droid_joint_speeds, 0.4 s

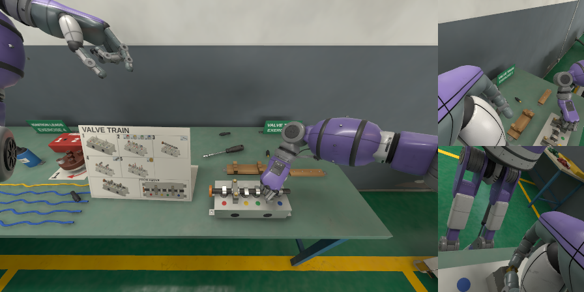R joints 94 47 -103 88 124 -79 -107, 376 -176 109, -4 3 -100, -76 65 5, 0, tips 17 37 106, 19 56 108, 7 44 64, -10 42 56. L joints 90 41 -20 73 102 -111 13, 462 224 488, -41 -49 -77, -77 64 0, 25, tips 15 -19 125, 15 -75 125, 6 -43 74, -10 -40 66. Torso joints 513. Base. Head 0 42. Camera 117 0 575, 74 0 -67, 0 -100 0

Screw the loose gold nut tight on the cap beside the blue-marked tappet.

[0.06, 0.60, -0.15, 0.67, -0.23, 1.24, 1.48, 1.00, 0.000, 0.000, 0.000, 0.000, 0.000, 0.000, 0.000, 0.000, 0.000, 0.000, 0.000, 0.000, 0.01, 0.00, 0.00, 0.00, 0.00, 0.00, 0.00, 0.74, 0.000, 0.000, 0.000, 0.000, 0.000, 0.000, 0.000, 0.000, 0.000, 0.000, 0.000, 0.000, -0.002, 0.000, 0.000, 0.000, 0.00, 0.00]
